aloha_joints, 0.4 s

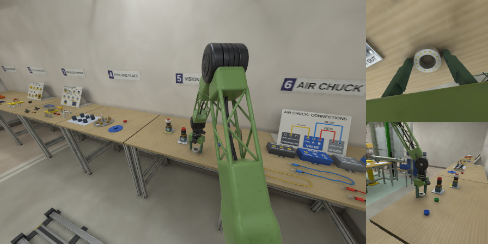R joints -3 33 115 0 31 39, 757 36 9, 0 0 -100, -59 -81 0, 74. Torso joints 529. Base. Camera 31 188 639, 88 -6 -46, -7 -100 0
[-0.052, 0.583, 2.012, 0.003, 0.546, 0.681, 0.72, 0.529, 0.000, 0.000, 0.000]

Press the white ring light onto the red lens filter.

[-0.052, 0.583, 2.012, 0.003, 0.546, 0.681, 0.45, 0.529, 0.000, 0.000, 0.000]
